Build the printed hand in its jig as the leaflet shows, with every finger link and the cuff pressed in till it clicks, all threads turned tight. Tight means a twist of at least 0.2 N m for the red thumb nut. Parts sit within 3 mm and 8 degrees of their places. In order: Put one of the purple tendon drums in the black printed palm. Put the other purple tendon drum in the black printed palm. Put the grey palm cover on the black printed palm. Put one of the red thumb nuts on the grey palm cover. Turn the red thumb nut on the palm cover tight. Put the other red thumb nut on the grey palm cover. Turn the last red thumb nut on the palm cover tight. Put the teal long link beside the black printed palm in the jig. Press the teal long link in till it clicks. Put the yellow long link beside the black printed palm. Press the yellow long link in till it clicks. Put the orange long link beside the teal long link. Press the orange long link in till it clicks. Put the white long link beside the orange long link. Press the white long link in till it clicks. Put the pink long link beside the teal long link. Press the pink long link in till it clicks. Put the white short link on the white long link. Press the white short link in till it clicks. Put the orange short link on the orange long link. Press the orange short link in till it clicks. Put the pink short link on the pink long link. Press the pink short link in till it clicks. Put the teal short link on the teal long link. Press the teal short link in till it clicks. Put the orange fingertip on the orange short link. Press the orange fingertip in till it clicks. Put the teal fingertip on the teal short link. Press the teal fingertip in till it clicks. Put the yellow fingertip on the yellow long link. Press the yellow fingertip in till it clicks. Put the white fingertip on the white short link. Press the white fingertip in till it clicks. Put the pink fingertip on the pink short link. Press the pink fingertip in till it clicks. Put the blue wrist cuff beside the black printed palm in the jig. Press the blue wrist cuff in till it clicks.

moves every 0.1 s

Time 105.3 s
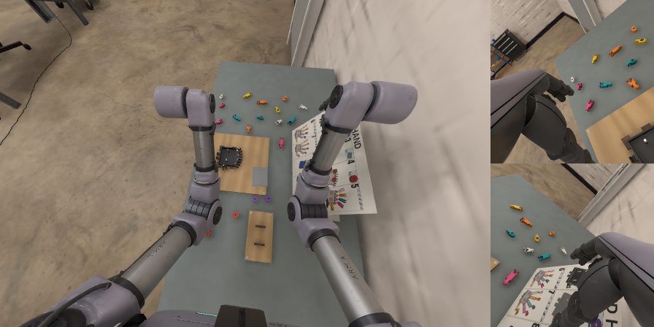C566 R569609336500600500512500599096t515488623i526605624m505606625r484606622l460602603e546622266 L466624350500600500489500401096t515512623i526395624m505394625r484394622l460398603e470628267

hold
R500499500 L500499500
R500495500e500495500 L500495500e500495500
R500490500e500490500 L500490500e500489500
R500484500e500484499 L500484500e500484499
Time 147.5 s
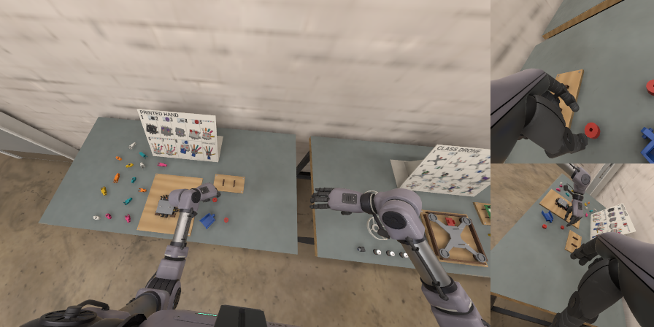C566 R581660274500600500404500529096t515488623i526605624m505606625r484606622l460602603e623616191 L459719297500600500414500449021t515479625i523428626m505456574r489460566l473462560e439651209

L500517500500502500500t500501500i500499500
L500523500500502500500
L500524499500502500500t500497500i500504500
L499518500t500494500i499506500
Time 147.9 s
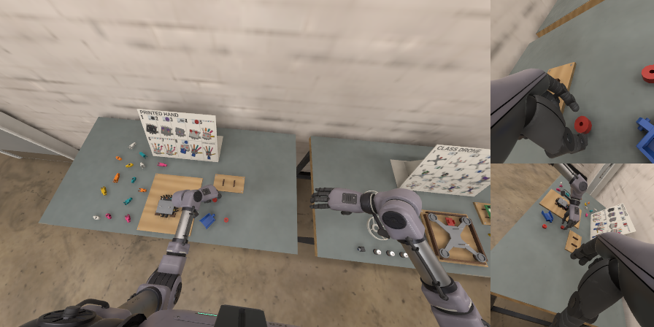C566 R581660274500600500404500529096t515488623i526605624m505606625r484606622l460602603e623616191 L459728296500600500412500452020t515478625i523430626m505456574r489460566l473462560e439652212

L499511500i499506500
Lt500495500i499507500
Lt500495500i499506500
Li500507500
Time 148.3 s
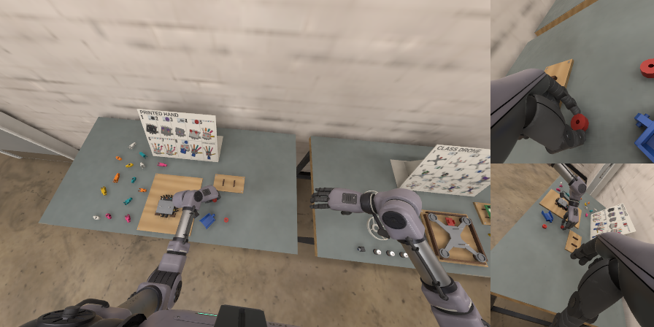C566 R581660274500600500404500529096t515488623i526605624m505606625r484606622l460602603e623616191 L458730296500600500412500452011t515472625i522436626m505456574r489460566l473462560e439652213

Lt500498499i500504498
Lt501492498i499509497m500500498r500500498l500500498
Lt502486496i499513495m500500497r500500497
Lt502484495i499514495m500500497l500500497
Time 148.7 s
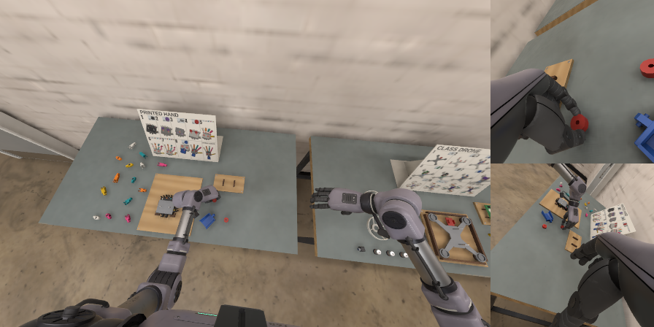C566 R581660274500600500404500529096t515488623i526605624m505606625r484606622l460602603e623616191 L458730296500600500412500452010t515472624i522438626m505456572r489460564l473462558e439652213

L501498500i499514495m500500497r500500497
L500488500t502485496m500500497r500500497l500500498
L499477500500499500500i499515495m500500497l500500498
L495469499500493500500m500500497r500500497l500500498
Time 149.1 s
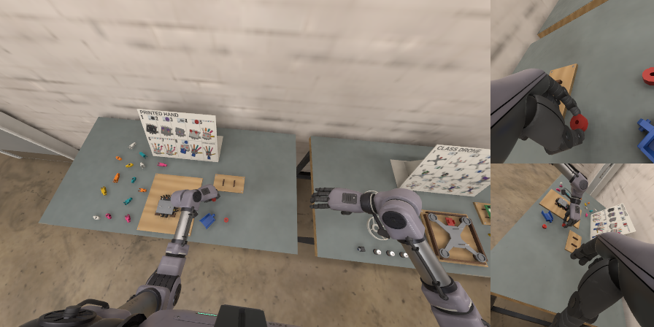C566 R581660274500600500404499529096t515488623i526605624m505606625r484606622l460602603e623616191 L458723296500600500413500450009t514471624i522438626m505456568r489460561l473462555e438652211

L489466498500485500500
L479477496499472500500t504486496m500500497r500499497l500499498
L470489495499459500500
L466498494500453500500m500500497r500499498l500499498
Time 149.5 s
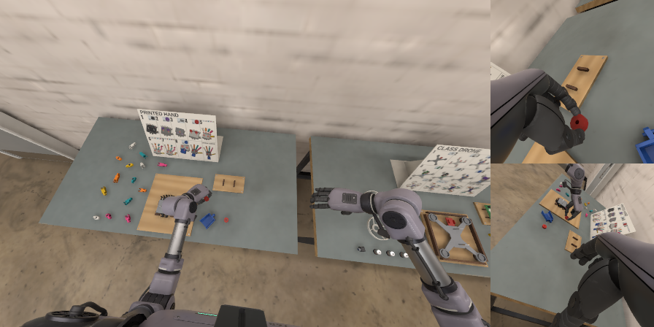C566 R581660274499600500404499529096t515488623i526605624m505606625r484606622l460602603e623616191 L448715295500600499445499417009t514471624i522438626m505456565r488459558l473461553e436650200

L465500494501451500500
L465500494501450500500m500499498r500499498l500499498
L464500494500449501500
L465500494500450501500
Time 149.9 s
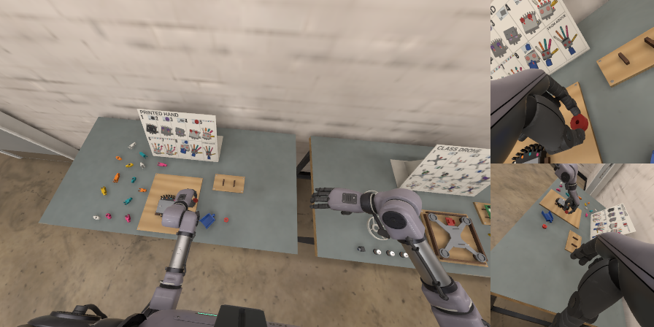C566 R581660274500600500404499529096t515488623i526605624m505606625r484606622l460602603e623616191 L433714292501600499514499401010t515471624i522438626m505455563r488458556l472460551e438648190

L465500495501450501500
L464501494500449502500
L464501495500449502500
L465500495500450501500
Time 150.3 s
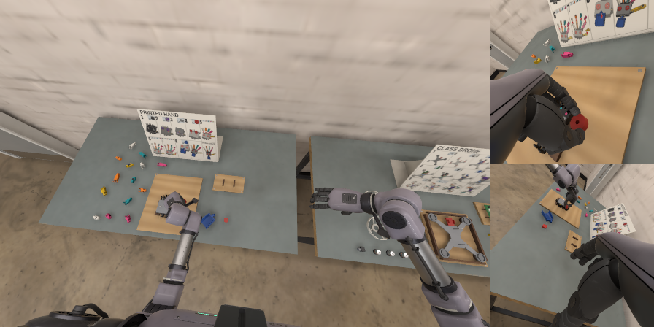C566 R581660274500600500404499529096t515488623i526605624m505606625r484606622l460602603e623616191 L418714290501600500576499435010t515471624i522438626m505455563r488458556l472460551e439649193

L464500494500450501500
L462500494499448501500
L463500495499449501500
L463500495499449501500
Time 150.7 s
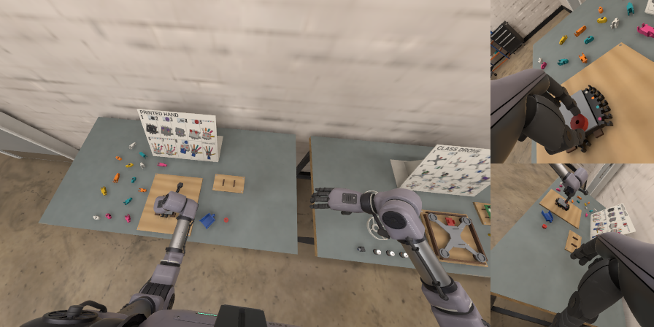C566 R581660274500600500404499529096t515488623i526605624m505606625r484606622l460602603e623616190 L403714288501600501600499502010t515471624i522438626m505455563r488458556l472460551e434651205

L463500494498449501500
L465501495498451500500
L468503496498456500500
L477507496498469500500
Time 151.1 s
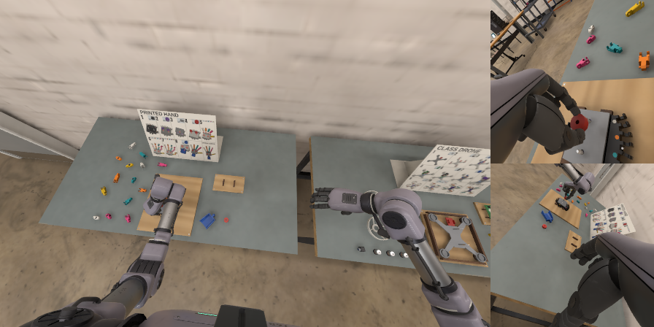C566 R581660274500600500404499529096t515488623i526605624m505606625r484606622l460602603e623616190 L389715286500600501578499562010t515471624i522438626m505455563r488458556l472460551e424649221

L487510497499482500500
hold
hold
L500500500
hold
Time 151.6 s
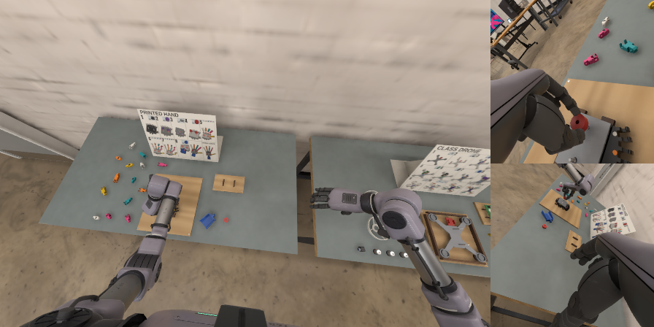C566 R581660274500600500404500529096t515488623i526605624m505606625r484606622l460602603e623616191 L388718285500600500572499570010t515471624i522438626m505455563r488458556l472460551e422648225

hold
L500501501499500501500
L501502501499500502500
L501503501
L501504500
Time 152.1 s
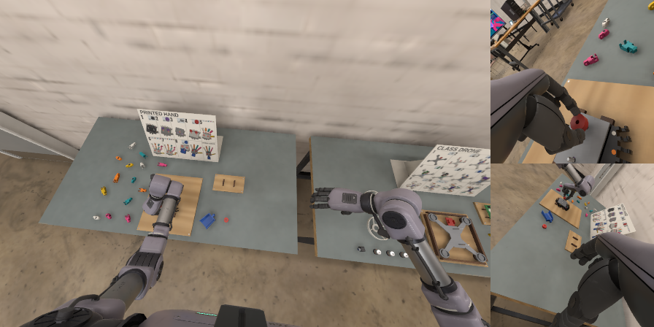C566 R581660274500600500404500529096t515488623i526605624m505606625r484606622l460602603e623616191 L388719285499600499572501570010t515471624i522438626m505455563r488458556l472460551e423649226

L499505500
L500506500
L500505500
L500504500
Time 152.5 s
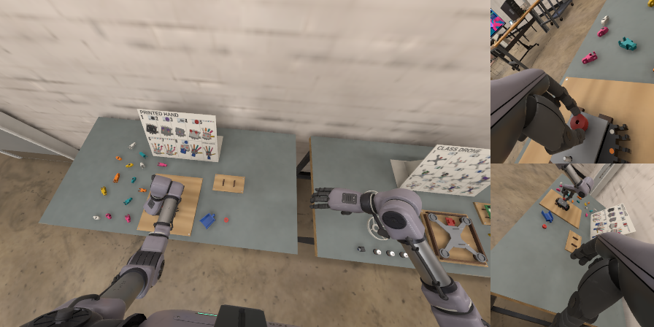C566 R581660274500600500404500529096t515488623i526605624m505606625r484606622l460602603e623616191 L388721285499600499572501570010t515471624i522438626m505455563r488458556l472460551e424649227

hold
hold
L500501499500513500500
L499501499500528500500
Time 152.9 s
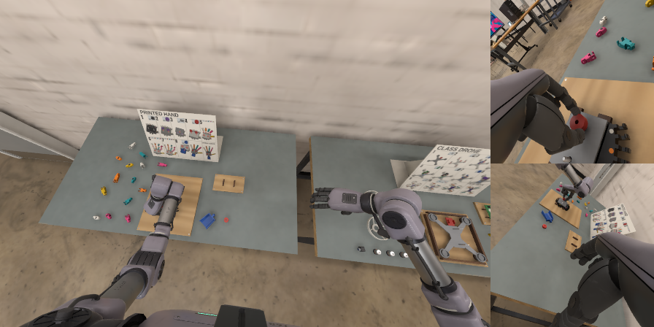C566 R581660274500600500404499529096t515488623i526605624m505606625r484606622l460602603e623616190 L388721285499600499576501565010t514471624i522438626m505455563r488458556l472460551e424649226

L499501499500543500500
L498501500500552500500
L498501500501558500500
L498501500501558500500
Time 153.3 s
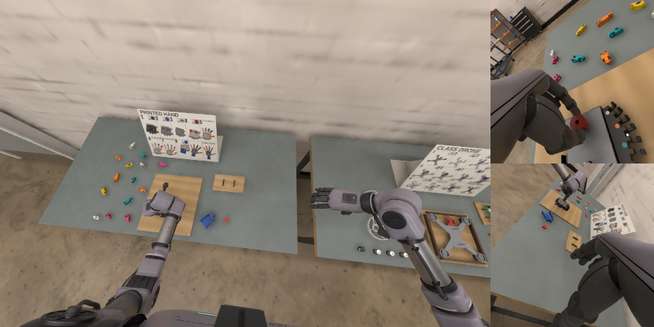C566 R581660274500600500404499529096t515488623i526605624m505606625r484606622l460602603e623616191 L387721285499600500600501500010t515471624i522438626m505455563r488458556l472460551e422649207

L498501500501558500500
L499501500501559500500
L499501500501559500500
L500501500500558499500
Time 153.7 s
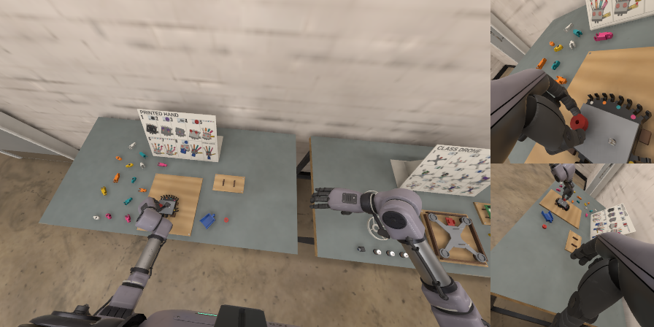C566 R581660274499600500404499529096t515488623i526605624m505606625r484606622l460602603e623616191 L386721286499600501567501425010t515472624i522439626m505455563r488458556l472460551e409641192

L500501500500550499500
L500501500501541499500
L500501500501538500500
L499501500500536500500
